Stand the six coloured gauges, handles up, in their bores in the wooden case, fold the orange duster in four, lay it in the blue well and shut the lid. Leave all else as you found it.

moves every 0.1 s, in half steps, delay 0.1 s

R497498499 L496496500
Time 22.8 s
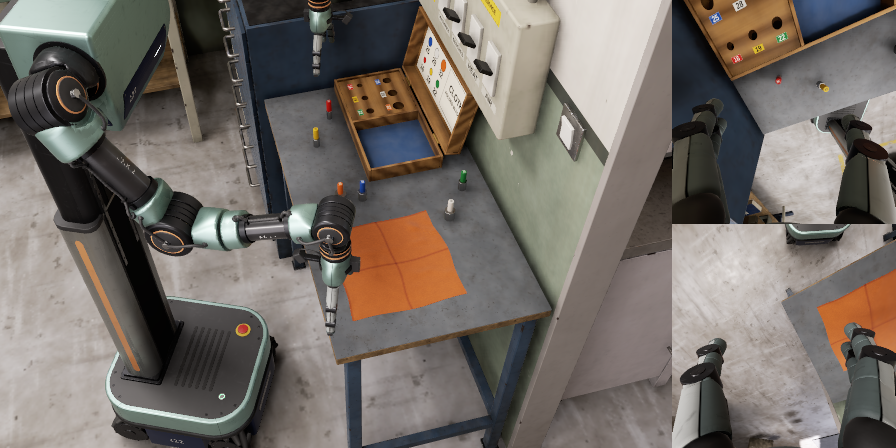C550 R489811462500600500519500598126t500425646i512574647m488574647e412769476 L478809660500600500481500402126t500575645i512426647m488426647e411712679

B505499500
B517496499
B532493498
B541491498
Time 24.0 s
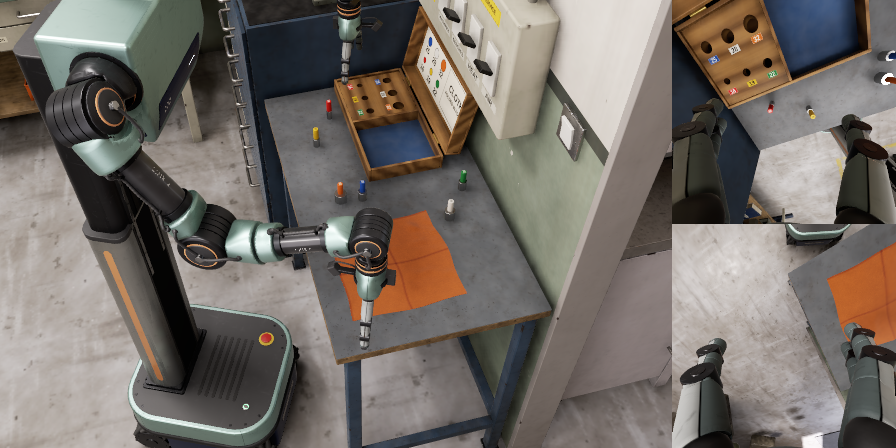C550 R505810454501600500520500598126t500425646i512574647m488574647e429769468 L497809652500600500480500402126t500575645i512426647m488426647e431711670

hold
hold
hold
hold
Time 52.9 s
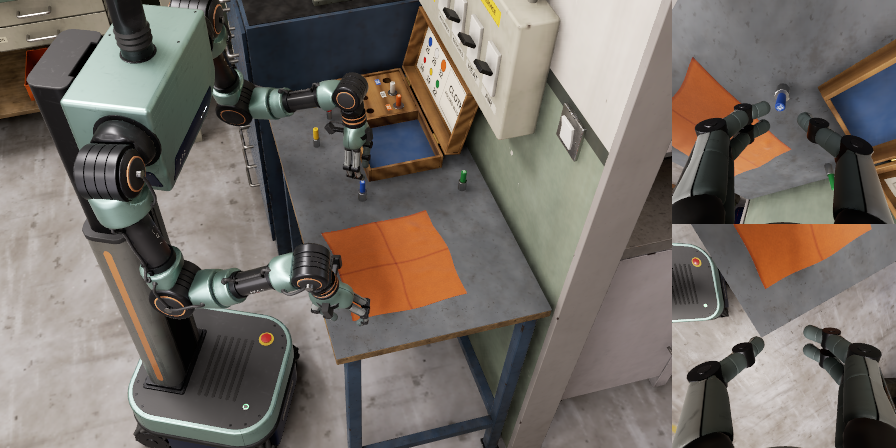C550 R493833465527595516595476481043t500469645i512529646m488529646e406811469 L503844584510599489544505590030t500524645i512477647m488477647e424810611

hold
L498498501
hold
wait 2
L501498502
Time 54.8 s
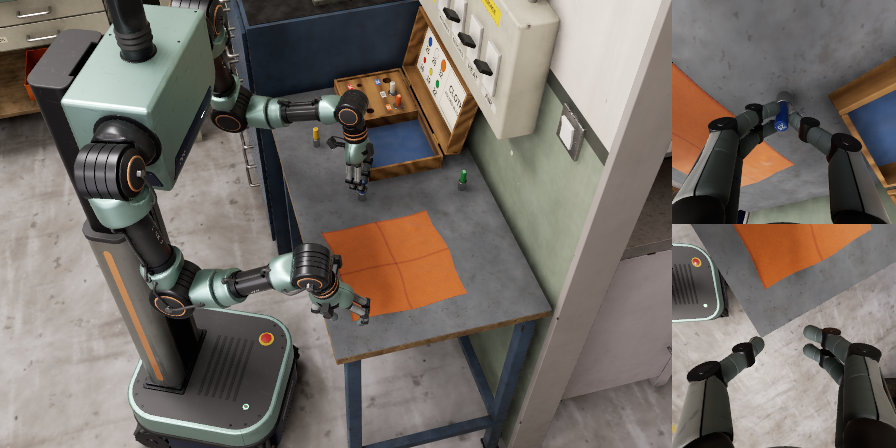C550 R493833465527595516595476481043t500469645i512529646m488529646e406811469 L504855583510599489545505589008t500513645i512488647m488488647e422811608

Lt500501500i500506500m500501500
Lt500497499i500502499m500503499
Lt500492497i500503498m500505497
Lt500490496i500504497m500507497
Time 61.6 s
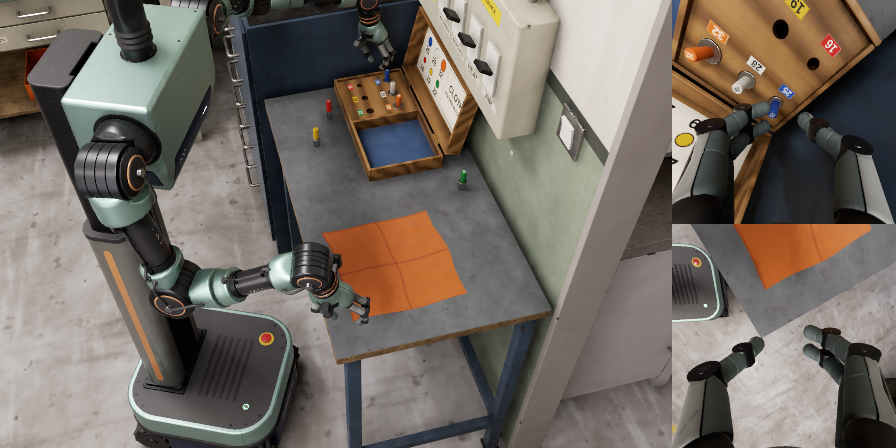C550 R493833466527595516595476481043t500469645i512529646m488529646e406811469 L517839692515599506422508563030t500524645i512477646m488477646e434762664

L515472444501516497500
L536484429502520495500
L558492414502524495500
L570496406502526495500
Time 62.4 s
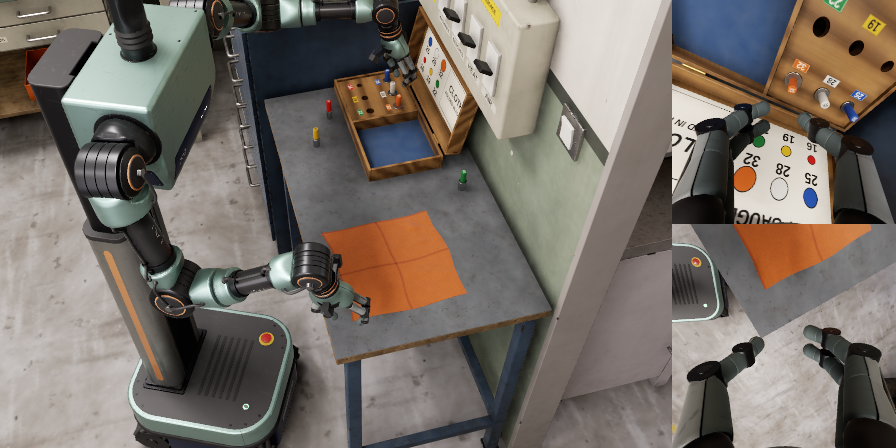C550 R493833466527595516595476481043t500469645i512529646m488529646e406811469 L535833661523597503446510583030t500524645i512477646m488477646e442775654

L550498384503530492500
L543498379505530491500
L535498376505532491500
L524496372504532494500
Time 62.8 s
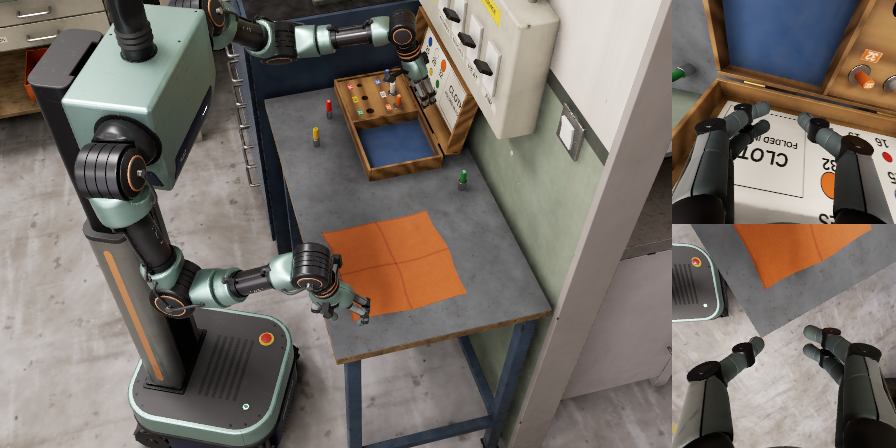C550 R493833465527595516595476481043t500469645i512529646m488529646e406811469 L547833637528596500465510593030t500524645i512477646m488477646e452787638

L515496372504532494500
L510498370503530492500
L507498378503528492500
L506502386504528494500
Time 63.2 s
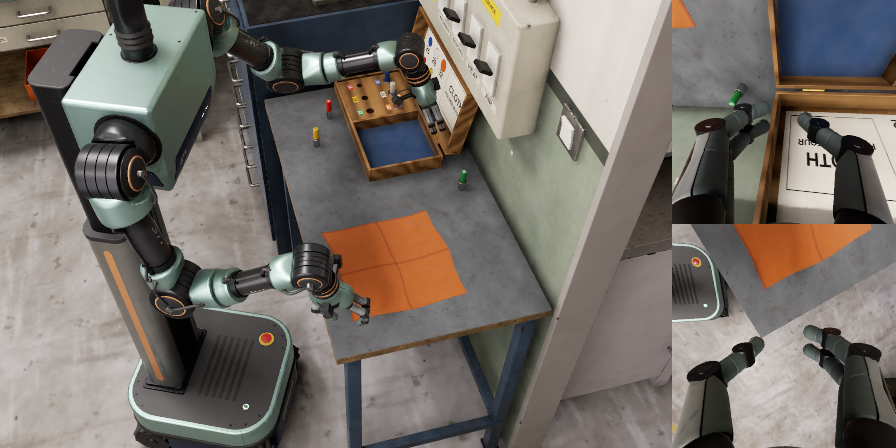C550 R493833465527595516595476481043t500469645i512529646m488529646e406811469 L552832611533594496488508599030t500524645i512477646m488477646e456794621

L513512404504526494500
L527526431502522495500
L541544462502516495500
L549554487501512497500
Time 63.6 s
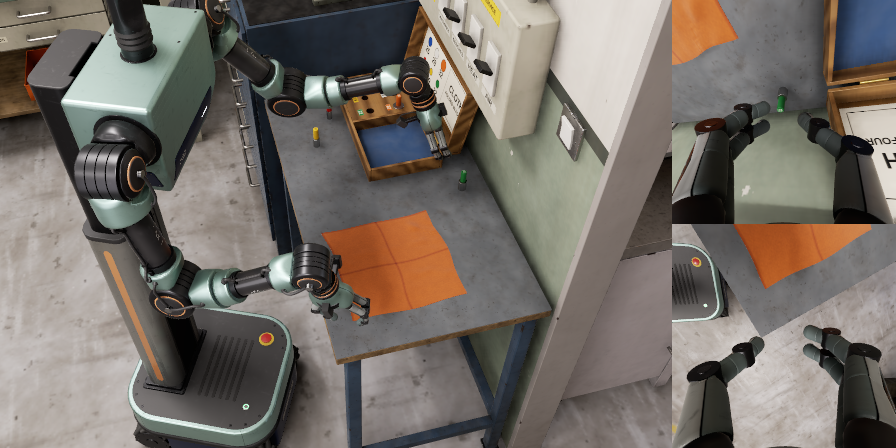C550 R493833465527595516595476481043t500469645i512529646m488529646e406811469 L556835591535593492506506600030t500524645i512477646m488477646e458798606

L546550502501508497500
L533538508
L514518506
hold
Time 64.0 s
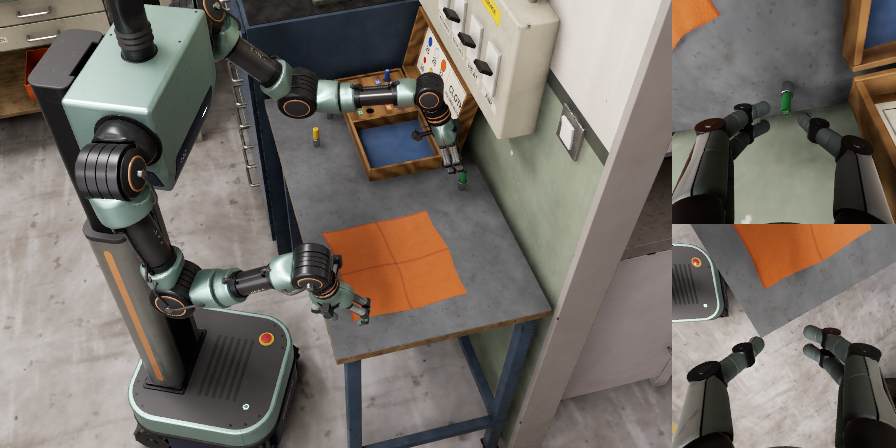C550 R493833465527595516595476481043t500469645i512529646m488529646e406811469 L566846590536593491513505599030t500524645i512477646m488477646e465794601

hold
hold
L503510501500502500500t500496500i500505500m500504500
L509522500
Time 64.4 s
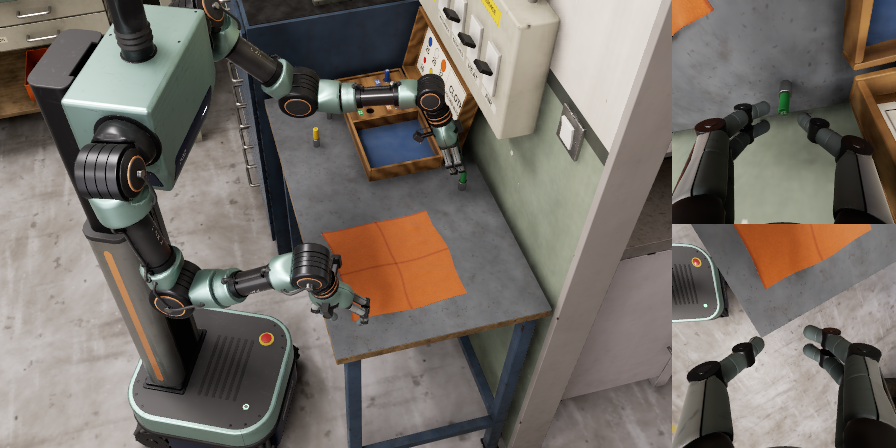C550 R493833465527595516595476481043t500469645i512529646m488529646e406811469 L566846590537593491513505599030t500524645i512477646m488477646e465794601

L511528499t500496500i500505500m500505500
L511528499t500496500i500505500m500504500
L506526499t500496500i500505500m500504500
L505518497t500496500i500505500m500504500
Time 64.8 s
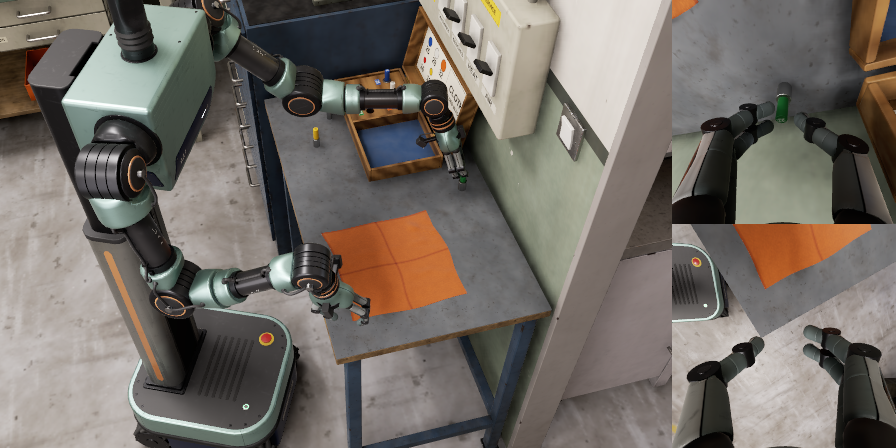C550 R493833465527595516595476481043t500469645i512529646m488529646e406811469 L569852590536593490514505599020t500519645i512483647m488482646e468791600

L502508499t500496500i500505500m500504500
L499502498t500496500i500505500m500505500
Lt500496500i500505500m500505500
Lt500496500i500505500m500505500
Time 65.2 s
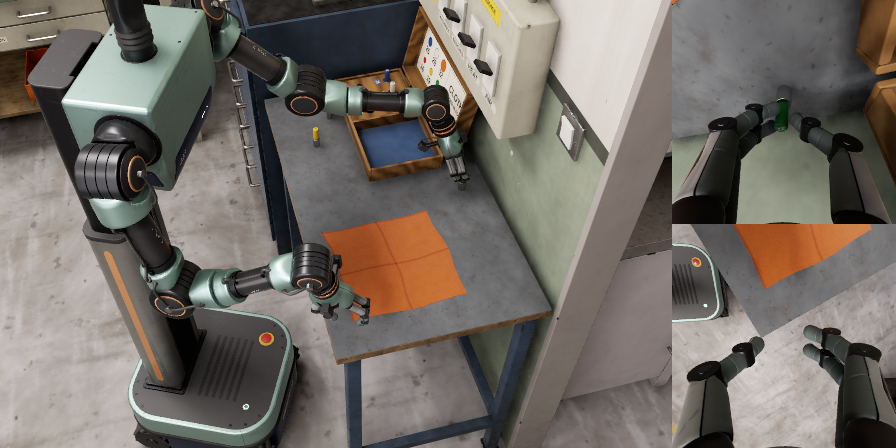C550 R493833465527595516595476481043t500469645i512529646m488529646e406811469 L570855590536593490513505599010t500514645i512488647m488486646e469790599

Lt500499499i500501499m500501499
Lt500495498i500504498m500504498
Lt500491496i500506497m500507497
Lt500490496m500508497
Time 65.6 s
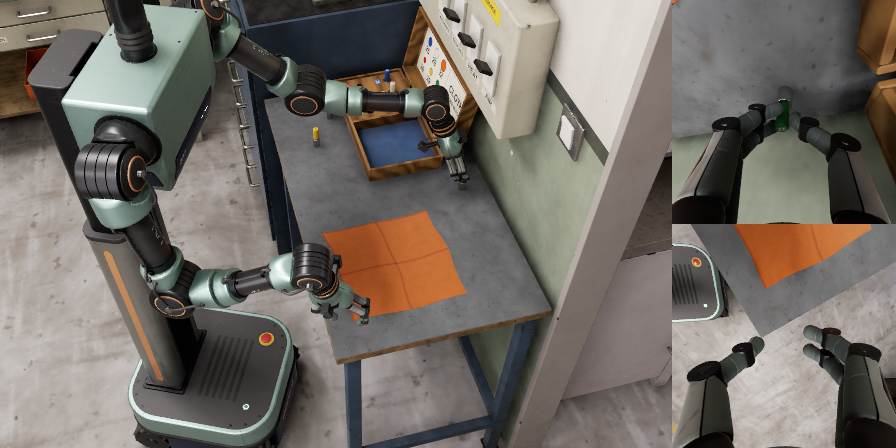C550 R493833465527595516595476481043t500469645i512529646m488529646e406811469 L570855590536593490513505599007t500513645i512491646m488488647e469790599

Lt500490496i500507498m500509497
Li500507497
L498494501
L498488501
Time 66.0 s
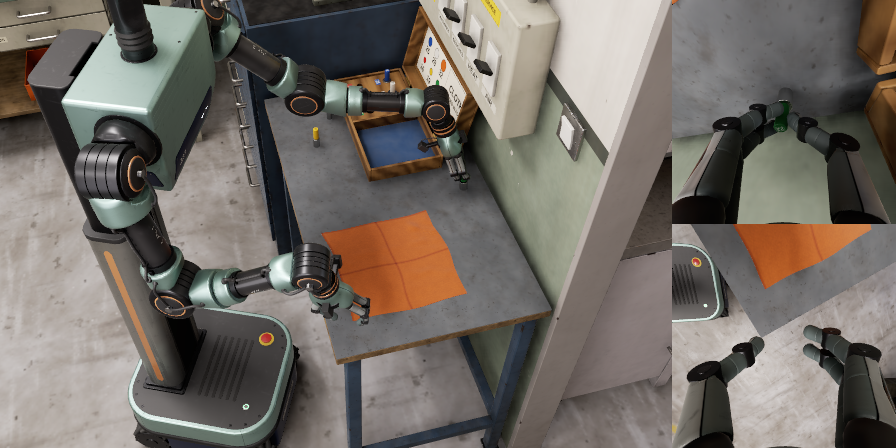C550 R493833465527595516595476481043t500469645i512529646m488529646e406811469 L570855590536593490513505599004t500511645i512492646m488489646e469790599

L496462500
L490436498500498500500
L479416499501494502500
L465412497500490504500
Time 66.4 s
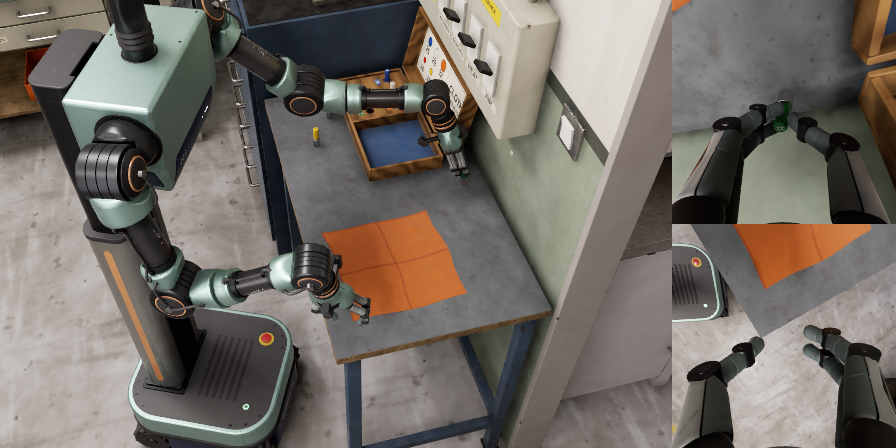C550 R493833465527595516595476481043t500469645i512529646m488529646e406811469 L569848590536593490513505599004t500511645i512492646m488489646e468791600

L445426493500480509500
L429440490500470513500
L427456491501468515500
L437466493502472513500
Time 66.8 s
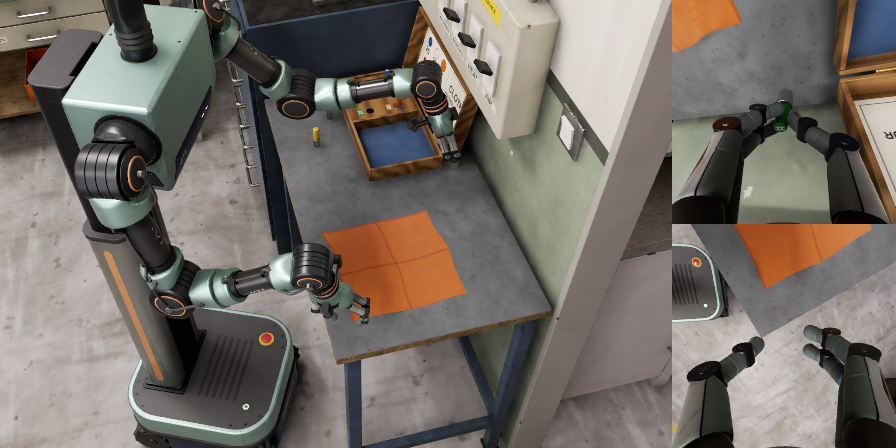C550 R493833465527595516595476481043t500469645i512529646m488529646e406811469 L559834589532595495500505600004t500511645i512492646m488489646e463795601

L462482496499484507500
L485494496499494503500
hold
hold
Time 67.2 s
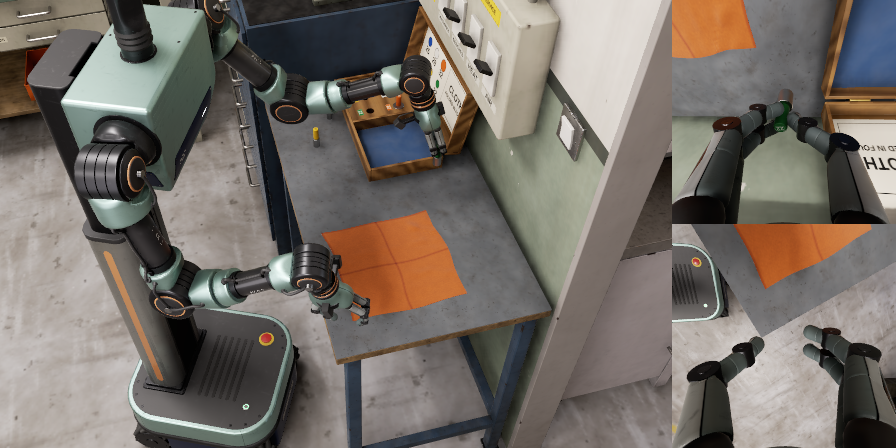C550 R493833465527595516595476481043t500469645i512529646m488529646e406811469 L551829588528596499487505599004t500511645i512492646m488489646e460798601

B500500501
B499501508
B497502522
B495503539
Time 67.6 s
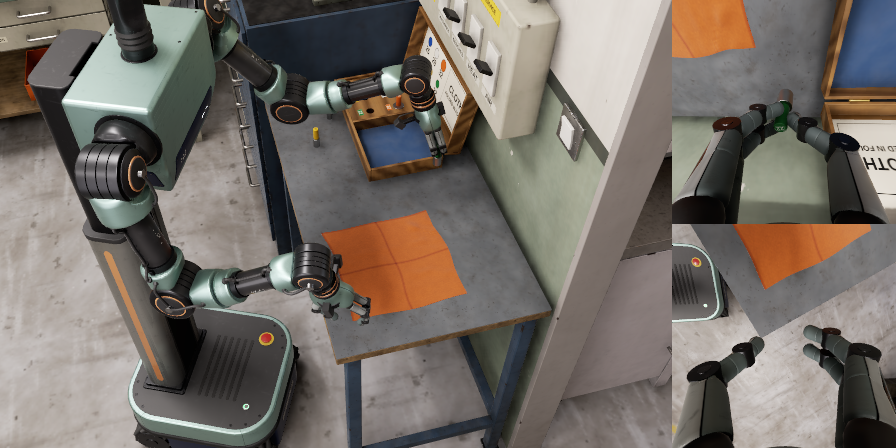C550 R493833466527595516595476482043t500469645i512529646m488529646e406811469 L551829589527596499486505599004t500511645i512492646m488489646e460798601

B493504555
B491505564
B490505571
B490505575
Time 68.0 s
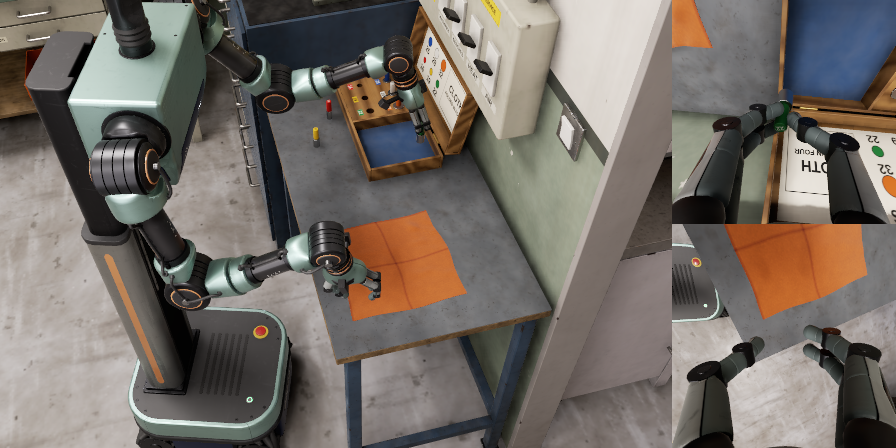C550 R500833484524595520597476495043t500469645i512529646m488529646e413811475 L540829613527596503472505596004t500511645i512492646m488489646e448798613

B490505571
B491505565
B492504555
L497496499 B495503540
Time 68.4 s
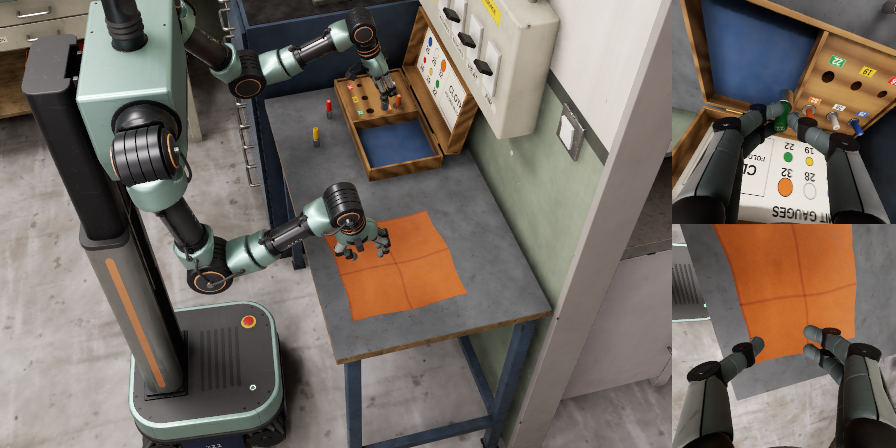C550 R504833511519595524596477515043t500469645i512529646m488529646e422811485 L517829646526596508453505588004t500511645i512492646m488489646e427798627

B497502524
hold
hold
hold
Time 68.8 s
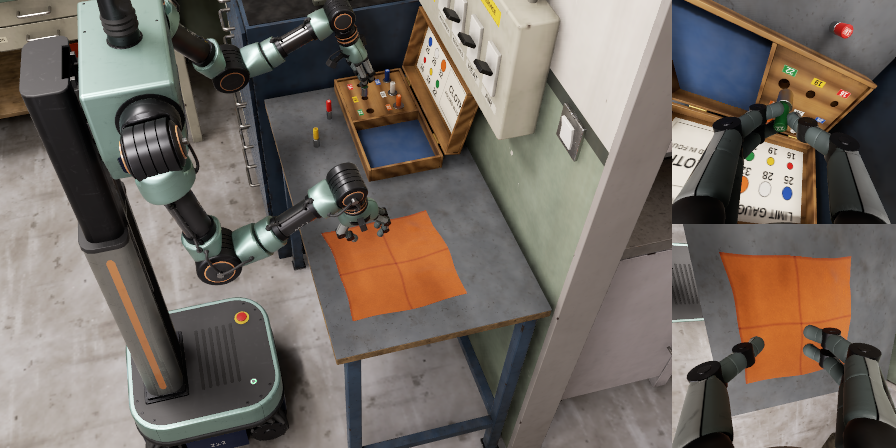C550 R505833522518595525594476523043t500469645i512529646m488529646e425811489 L506829658525596510446505584004t500511645i512492646m488489646e418798631

hold
hold
hold
hold
